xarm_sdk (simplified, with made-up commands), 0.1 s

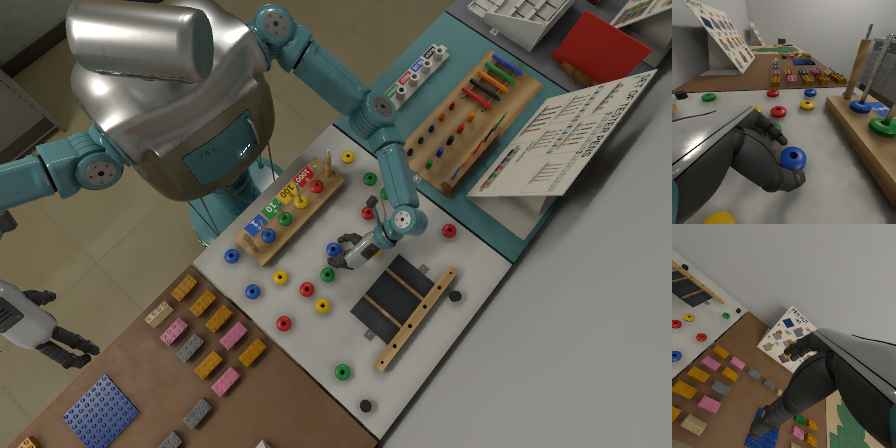R 394 -408 1217, 0 0 -100, 100 0 0, 96, tips 15 -12 123, 21 106 124, 4 106 125. L 523 49 840, -60 -23 -77, -36 93 0, 28, tips 15 -17 124, 15 -77 126, 6 -43 74. Base. Camera 709 -135 1882, -22 21 -95, 68 73 1
right.set_servo_cartesian([393.6, -408.1, 1217.5, -179.9, 0.0, 90.0])
right.set_gripper_position(850)
right.move_thumb(15.0, -12.0, 123.1)
right.move_index(21.2, 105.6, 124.3)
right.move_middle(4.0, 106.3, 125.3)
left.set_servo_cartesian([523.0, 49.1, 840.1, 179.7, -39.7, -158.5])
left.set_gripper_position(251)
left.move_thumb(15.3, -16.9, 124.2)
left.move_index(14.9, -77.1, 125.7)
left.move_middle(6.1, -43.3, 74.0)
base.move(0.0, 0.0, 0.0)

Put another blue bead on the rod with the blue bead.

right.set_servo_cartesian([393.6, -408.2, 1217.6, -179.9, 0.0, 90.0])
left.set_servo_cartesian([519.5, 48.2, 834.1, 180.1, -39.7, -158.8])
left.set_gripper_position(253)
left.move_thumb(15.4, -17.2, 124.2)
left.move_middle(5.8, -43.4, 73.4)
base.move(-0.1, 0.0, 0.0)
